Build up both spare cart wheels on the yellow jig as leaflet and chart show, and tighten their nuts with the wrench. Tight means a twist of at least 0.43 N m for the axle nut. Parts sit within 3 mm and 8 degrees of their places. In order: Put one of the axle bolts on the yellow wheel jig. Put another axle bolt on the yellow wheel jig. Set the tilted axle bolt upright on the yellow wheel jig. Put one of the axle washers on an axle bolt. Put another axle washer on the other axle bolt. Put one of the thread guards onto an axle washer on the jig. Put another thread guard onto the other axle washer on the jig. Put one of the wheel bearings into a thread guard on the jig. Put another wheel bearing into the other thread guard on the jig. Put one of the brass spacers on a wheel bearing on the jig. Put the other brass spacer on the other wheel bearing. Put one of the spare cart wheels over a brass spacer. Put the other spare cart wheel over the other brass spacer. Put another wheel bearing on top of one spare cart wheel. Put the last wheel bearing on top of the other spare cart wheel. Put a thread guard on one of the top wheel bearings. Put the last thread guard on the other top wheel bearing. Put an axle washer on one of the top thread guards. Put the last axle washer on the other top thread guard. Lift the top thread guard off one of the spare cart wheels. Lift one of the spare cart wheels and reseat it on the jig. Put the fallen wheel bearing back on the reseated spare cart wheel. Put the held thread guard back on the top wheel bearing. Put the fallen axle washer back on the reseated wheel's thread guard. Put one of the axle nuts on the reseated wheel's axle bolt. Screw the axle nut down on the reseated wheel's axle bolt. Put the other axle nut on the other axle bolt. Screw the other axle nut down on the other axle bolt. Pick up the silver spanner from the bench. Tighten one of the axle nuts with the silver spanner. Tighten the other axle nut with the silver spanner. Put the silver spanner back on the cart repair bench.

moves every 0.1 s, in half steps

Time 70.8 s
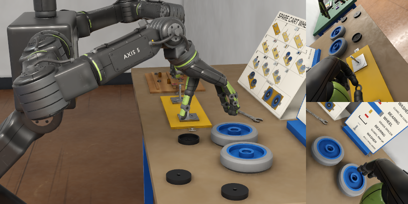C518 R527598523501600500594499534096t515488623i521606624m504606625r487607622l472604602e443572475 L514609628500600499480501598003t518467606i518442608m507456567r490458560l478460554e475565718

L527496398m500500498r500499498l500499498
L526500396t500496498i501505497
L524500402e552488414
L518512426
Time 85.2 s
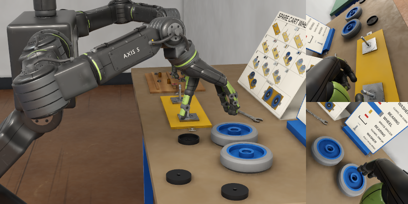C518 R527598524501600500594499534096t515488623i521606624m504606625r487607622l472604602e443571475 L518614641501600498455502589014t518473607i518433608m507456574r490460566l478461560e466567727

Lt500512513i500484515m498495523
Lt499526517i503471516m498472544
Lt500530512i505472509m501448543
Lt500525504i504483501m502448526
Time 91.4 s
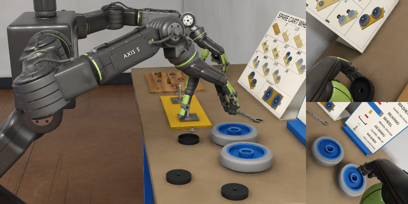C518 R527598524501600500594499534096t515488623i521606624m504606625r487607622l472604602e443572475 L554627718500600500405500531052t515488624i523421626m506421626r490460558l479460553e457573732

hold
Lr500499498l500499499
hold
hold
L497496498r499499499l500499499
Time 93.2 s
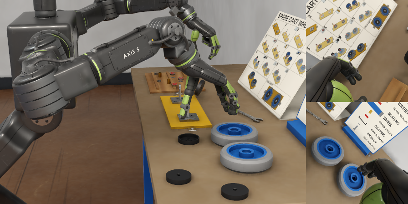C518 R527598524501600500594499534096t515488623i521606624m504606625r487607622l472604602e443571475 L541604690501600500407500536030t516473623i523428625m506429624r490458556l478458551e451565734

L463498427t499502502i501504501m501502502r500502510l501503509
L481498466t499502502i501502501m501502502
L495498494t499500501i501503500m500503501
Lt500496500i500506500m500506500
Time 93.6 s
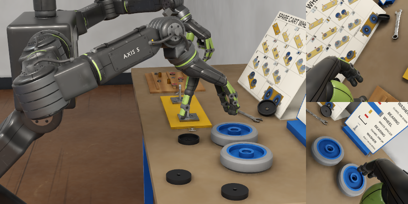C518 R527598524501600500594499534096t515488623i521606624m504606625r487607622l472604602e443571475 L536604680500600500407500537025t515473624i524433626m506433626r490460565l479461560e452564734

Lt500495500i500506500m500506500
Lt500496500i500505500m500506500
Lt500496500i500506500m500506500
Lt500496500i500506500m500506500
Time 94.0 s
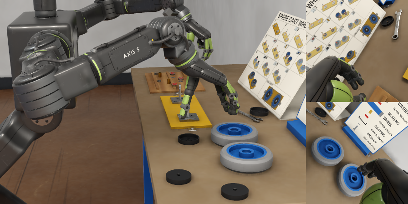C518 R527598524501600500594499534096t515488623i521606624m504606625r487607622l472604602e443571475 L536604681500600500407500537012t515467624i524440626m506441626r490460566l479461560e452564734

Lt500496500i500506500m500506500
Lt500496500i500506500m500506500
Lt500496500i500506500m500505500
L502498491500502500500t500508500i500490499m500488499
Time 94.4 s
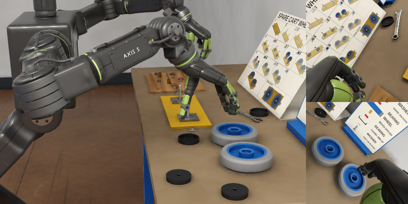C518 R527598524501600500594499534096t515488623i521606624m504606625r487607622l472604602e443571475 L536604681500600500407500537000t515463624i524447626m506448626r490460566l479461560e452564734

L516498469500506500500t500522500i501474500m500474499
L532498444500512500500t500532500i500468500m500469500
L544500425500516500500i499476500m500475500
L549500419500518500500i499487499
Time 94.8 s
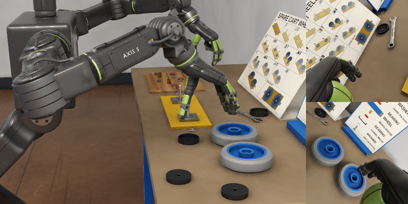C518 R527598524501600500594499534096t515488623i521606624m504606625r487607622l472604602e443571475 L543604669500600500411500545060t515491625i524417626m506416626r490460566l479461560e462564728

L550498417501518498500e568490446
L549498415500518497500e569492439
L548498413498518499500e564494435
L548498416500518500500e565502427
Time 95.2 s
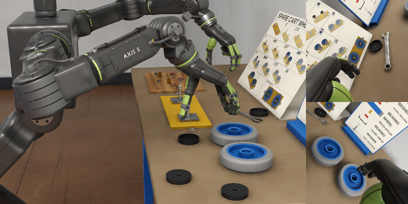C518 R527598524501600500594499534096t515488623i521606624m504606625r487607622l472604602e443571475 L554604650500600500418500557070t515496624i524411626m506411625r490460566l479461560e477562715

L548498416500518500500e562506421
L548498416498518499500e553506420
L548498416498518499500e549506412
L549500419500518497500
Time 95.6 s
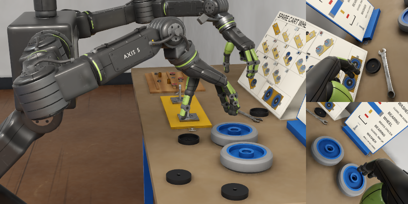C518 R527598523501600500594499534096t515488623i521606624m504606625r487607622l472604602e443572475 L565604632499600500426499568070t515496624i524411626m506411625r490460566l479461560e490563697

L548506416500518497500
L545524424498516499500
L537548438498512499500
L527564458501508498500
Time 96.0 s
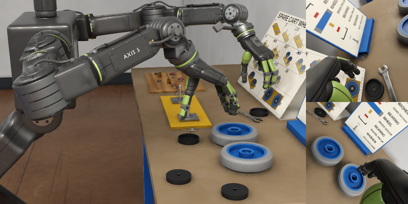C518 R527598523501600500594499534096t515488623i521606624m504606625r487607622l472604602e443571475 L575610614499600500435500576070t515496624i524411626m506411625r490460566l479461560e497568674

L513562480501504498500
L502546494498502499500
L499522502
hold
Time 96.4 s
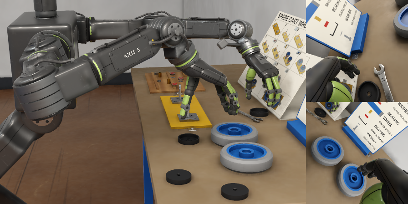C518 R527598524501600500594499534096t515488623i521606624m504606625r487607622l472604602e443571475 L577621611499600499437500578070t515496624i524411626m506411625r490460566l479461560e498575669

L498496503
hold
hold
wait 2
L498498506
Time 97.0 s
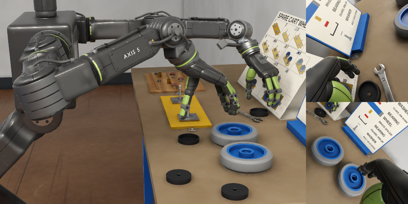C518 R527598523501600500594499534096t515488623i521606624m504606625r487607622l472604602e443571475 L577621611500600499437500578070t515496624i524411626m506411625r490460566l479461560e498574669

hold
hold
L497496500
L497498500
L497508500
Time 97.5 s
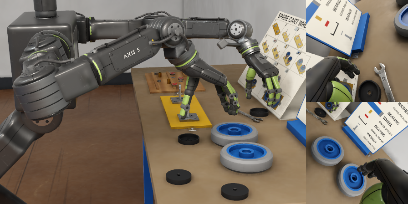C518 R527598523501600500594499534096t515488623i521606624m504606625r487607622l472604602e443571475 L577621612500600499437500578070t515496624i524411626m506411625r490460566l479461560e498575669

L497524500
L497532498
L497530498e499510494
L497522500
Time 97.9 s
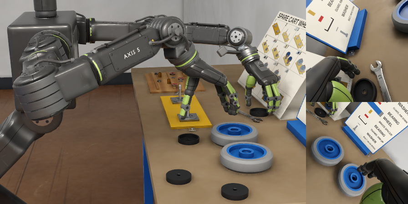C518 R527598523501600500594499534096t515488623i521606624m504606625r487607622l472604602e443572475 L577627611499600499437500578070t515496624i524411626m506411625r490460566l479461560e498577668

L498514503
L496508502
hold
hold
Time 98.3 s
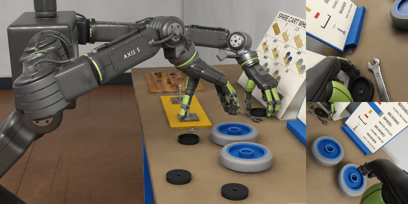C518 R527598524501600500594499534096t515488623i521606624m504606625r487607622l472604602e443572475 L577630611500600499437500578070t515496624i524411626m506411625r490460566l479461560e498578668

Lt500496500i500503500m500504500
Lt500495500i500505500m500505500
Lt500495500m500505500
Lt500496500i500505500m500505500
Lt500496500i500505500m500505500
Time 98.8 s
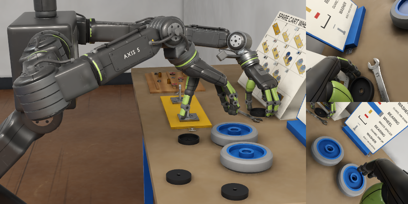C518 R527598523501600500594499534096t515488623i521606624m504606625r487607622l472604602e443572475 L577629611500600499437500578059t515491624i524416626m506416625r490460566l479461560e498578668

Lt500496500i500505500m500505500
Lt500496500i500505500m500505500
Lt499500500i499500500m500501500
Lt500495500i499502500m500501500l500500499
Lt501489499i499504499m500503499r500500497l501500497
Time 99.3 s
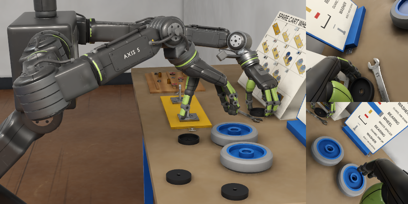C518 R527598523501600500594499534096t515488623i521606624m504606625r487607622l472604602e443572475 L577629611500600499437500578054t515489625i523420626m506420625r490460565l478461559e498578668

Lt501486498i500506499m500506498
L499494502t501487499r500500497l501499497
L499488502t500487499i500508500m500508499r500500497l501499497
L497484500
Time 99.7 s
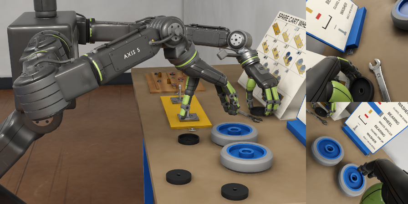C518 R527598523501600500594499534096t515488623i521606624m504606625r487607622l472604602e443572475 L577628611500600499437500578052t515487624i524421626m506421625r490460561l479460555e498578668

L496484502m500507499r500500497l500500498
L498488503
Lt501486499r500499497l500500498
L497496500
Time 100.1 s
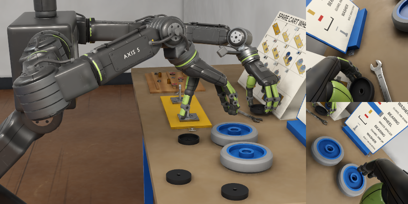C518 R527598523501600500594499534096t515488623i521606624m504606625r487607622l472604602e443572475 L577627611500600499437500578052t515488625i524421626m506421625r490459558l479460553e498577668

hold
Lr500499498l500499499
hold
L496486502
L495458504t502486498r500499499l500499499
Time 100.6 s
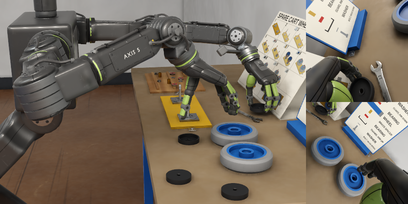C518 R527598523501600500594499534096t515488623i521606624m504606625r487607622l472604602e443572475 L577625611500600500437500578052t515488625i524421626m506421625r490458556l478459552e498577669

L487430508
L470416517
L450418527e487452570
L428438539e475456594
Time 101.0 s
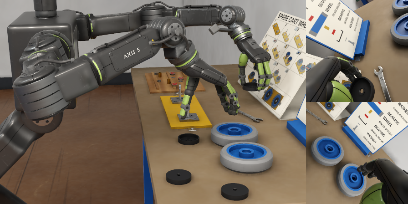C518 R527598523501600500594499534096t515488623i521606624m504606625r487607622l472604602e443571475 L569608615500600500437500578051t516488624i524421626m506421625r490457556l478459551e497568679

L412464544
L405486546
L404492548
L404498548
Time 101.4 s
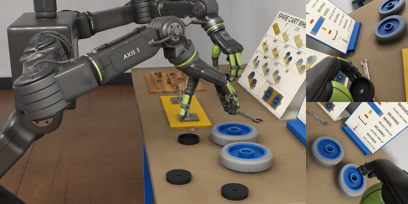C518 R527598524501600500594499534096t515488623i521606624m504606625r487607622l472604602e443572475 L549605625500600500437501578051t516488624i524421626m506421625r490457556l478459551e488563701

L404500548
L404500548e445494573
L404500548e441494568
L404500548e437500563
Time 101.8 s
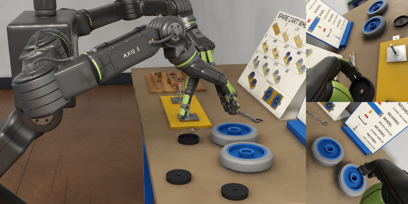C518 R527598524500600500594499534096t515488623i521606624m504606625r487607622l472604602e442571475 L529605635500600499437501578051t516488624i524421626m506421625r490457556l478459551e475562718

L413510542e440504553
L440522530e458512536
L468530516e478516519
L487518508
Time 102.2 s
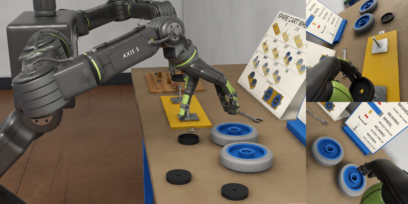C518 R526598524501600500594499534096t515488623i521606624m504606625r487607622l472604602e443571475 L517610641500600500437500578051t516488624i524421626m506421625r490457556l478459551e465565727

hold
hold
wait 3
L500500500t500486499i499507499
hold
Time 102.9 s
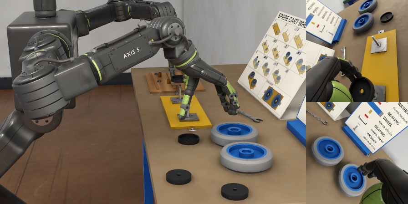C518 R527598524501600500594499534096t515488623i521606624m504606625r487607622l472604602e443571475 L517610641500600500437500578051t516488624i524421626m506421625r490457556l478459551e465565727

hold
hold
L496510502
L496520502
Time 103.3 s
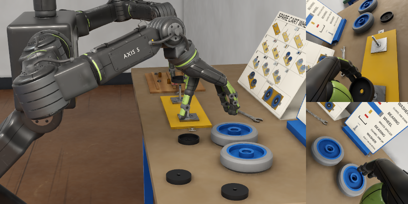C518 R527598524501600500594499534096t515488623i521606624m504606625r487607622l472604602e443571475 L517611641500600500437500578052t515488625i524421626m506421625r490457556l478459551e465565727

L498520503
L499514502
L499506502
hold
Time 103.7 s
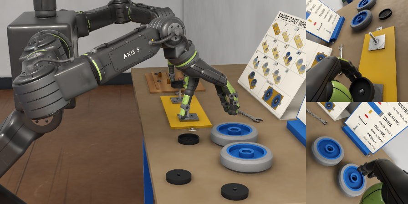C518 R527598524501600500594499534096t515488623i521606624m504606625r487607622l472604602e443571475 L517614641499600500437500578052t515488625i524421626m506421625r490457556l478459551e465567727

L499498502
hold
L499502502
L499516502
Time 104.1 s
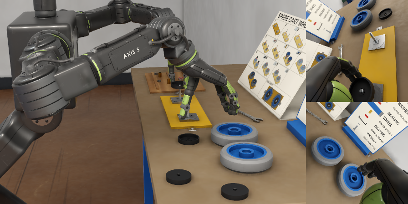C518 R527598524501600500594499534096t515488623i521606624m504606625r487607622l472604602e443571475 L518615641500600499437500578052t515488625i524421626m506421625r490457556l478459551e465567727

L499530502
L497536500
L496538502
L499532502
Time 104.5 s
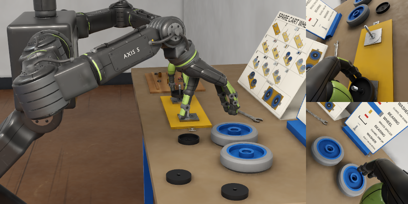C518 R527598524501600500594499534096t515488623i521606624m504606625r487607622l472604602e443571475 L517623641499600499437500578051t515488625i524421626m506421625r490457556l478459551e465571727

L499524502
L499512502
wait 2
Lt500493500i499503500m500503500
Lt501500500i500501500m500501500
Lt500502500i500498500m500498500
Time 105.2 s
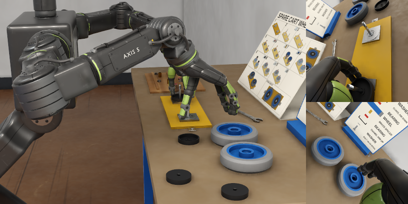C518 R527598524501600500594499534096t515488623i521606624m504606625r487607622l472604602e443571475 L517626641500600499437500578053t515489625i524421626m506421626r490457556l478459551e466572727

Lt500504500i500496500m500496500
Lt500509500i500489500m500489500r500501502l500501501
Lt500507500m500491500r500502506l501503503
Lt500503500i500495500r500501505l501502505
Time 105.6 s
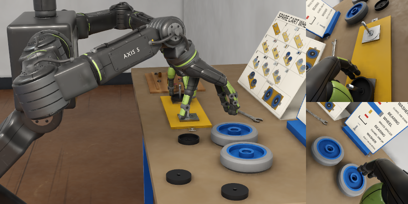C518 R527598524501600500594499534096t515488623i521606624m504606625r487607622l472604602e443571475 L517626641500600499437500578070t515496625i524411626m506412626r490459558l478460552e466572727

Lm500499500r500501503
L499482502r500500502l500500502
L499450502r500500502l500499503
L498422496r500500502e501458496
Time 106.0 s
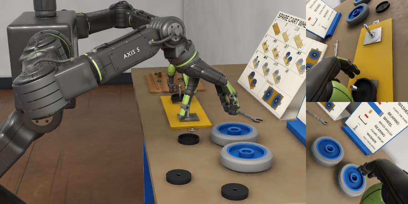C518 R527598524501600500594499534096t515488623i521606624m504606625r487607622l472604602e443571475 L518621641500600499437500578071t515496625i524411626m507410626r490459562l478461557e465571727

L498406489r500500502l500500502
L498416463r500500502l500500501
L499448429500498500500r500500502l500500501
L501480403l501500501
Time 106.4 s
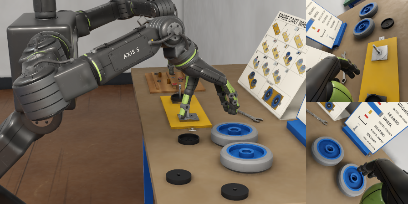C518 R526598524501600500594499534096t515488623i521606624m504606625r487607622l472604602e443572475 L517605632500600500437500577071t515496625i524411626m507411626r490459565l478460559e471562721

L501492393500498500500
L501498393500498500500e565474414
L500498394
L498498396498498499500
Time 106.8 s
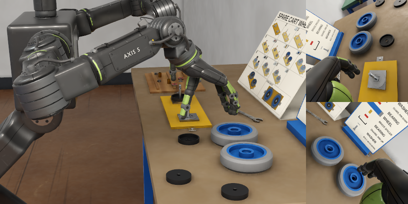C518 R527598523501600500594499534096t515488623i521606624m504606625r487607622l472604602e443571475 L518604608499600500436499577071t515496625i524411626m507411626r490459565l479461559e486556702

L498500396498496499500
L500498394
L500496394498498499500e530488394
L500500394e522490391
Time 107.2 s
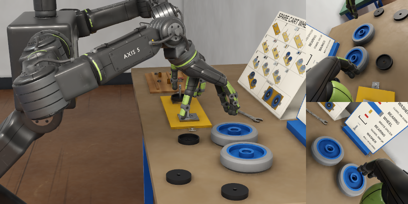C518 R527598523501600500594499534096t515488623i521606624m504606625r487607622l472604602e443571475 L518605585499600500434499575071t515496625i524411626m507411626r490459565l479461559e494555680

L498504396500498497500
L498522406
L499550422498498499500e510542417
L499566444e509560442
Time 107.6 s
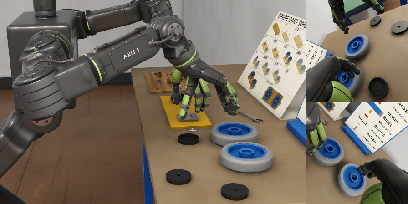C518 R527598523501600500594499534096t515488623i521606624m504606625r487607622l472604602e443571475 L518611563500600500433499574071t515496625i524411626m507411626r490459565l479461559e497558659

L499564474e507558468
L498546493e504548491
L499520502e502524494
Le501510496
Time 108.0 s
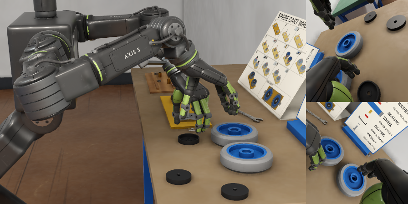C518 R527598524501600500594499534096t515488623i521606624m504606625r487607622l472604602e443572475 L518621559500600500433500574071t515496625i524411626m507411626r490459565l479461559e498568656

hold
hold
L498514503
L498528503e501528498
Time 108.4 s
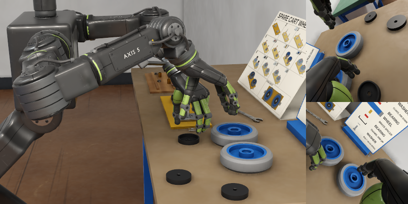C518 R527598523501600500594499534096t515488623i521606624m504606625r487607622l472604602e443571475 L518622559500600500433500574071t515496625i524411626m507411626r490459565l479461559e498569656

L497532500e502542494
Re500504500 L499528502e499536494
L498522503
L499514502
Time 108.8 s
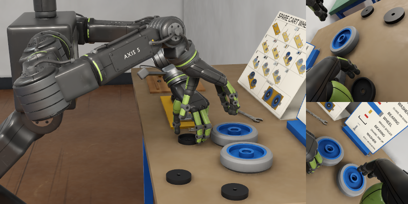C518 R527598523501600500594499534096t515488623i521606624m504606625r487607622l472604602e443572475 L518628559500600499433500574071t515496625i524411626m507411626r490459565l479461559e498576656

hold
hold
hold
Lt500497500i500503500m500505500
hold
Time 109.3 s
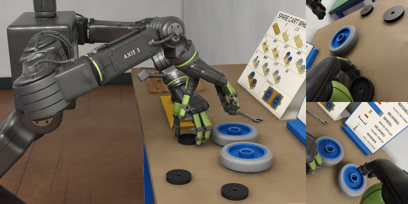C518 R527598523501600500594499534096t515488623i521606624m504606625r487607622l472604602e443572475 L518630559500600499433500574067t515495625i524412626m506413625r490459565l479461559e498577656

Lt500497500m500505500
Lt500497500i500503500m500505500
Lt500497500m500505500
Lt500497500i500503500m500505500
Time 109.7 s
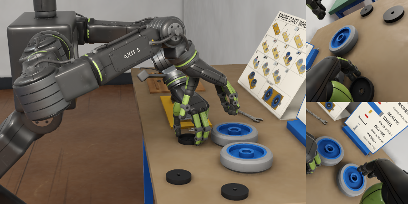C518 R527598523501600500594499534096t515488623i521606624m504606625r487607622l472604602e443572475 L518630559500600499433500574059t515491625i524415626m506419625r490459565l479461559e498577656

Lt500497500i500503500m500505500
Lt500496500i500504500m500505500
Lt500501500i500504500m500501500
Li500504500
Li500506500
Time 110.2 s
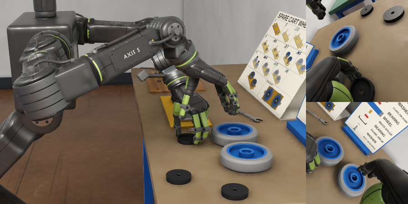C518 R527598523501600500594499534096t515488623i521606624m504606625r487607622l472604602e443572475 L518630559500600499433500574055t515492625i524421626m506421626r490459565l479461559e498577656

Li500506500
Li500501500m500501500
Lt500493499i499502499m500503499
Lt500487499i499504499m500505499r500500497l500500497
Lt501486499i499506499m500506499
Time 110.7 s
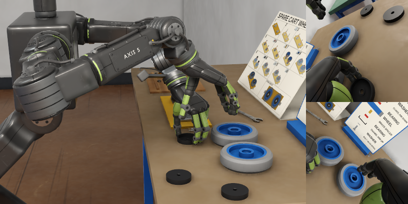C518 R527598523501600500594499534096t515488623i521606624m504606625r487607622l472604602e443572475 L518630559500600499433500574053t515490624i524423626m506423625r490459565l479461559e498577656

L498494503i499507499r500500497
L498490503t501486499i499509499m500508498r500500497l501500498
L499486502l501499498
L497484500r499500497l500499498
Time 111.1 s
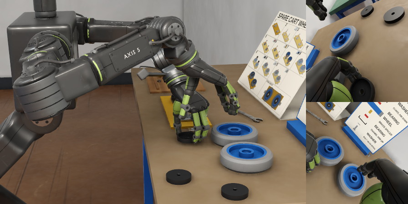C518 R527598523501600500594499534096t515488623i521606624m504606625r487607622l472604602e443572475 L518628559500600499433500574052t515490624i523424626m506424625r491459561l479460555e498576656

L497486500r499500497l500500498
hold
Lr500499498l500499498
hold
hold
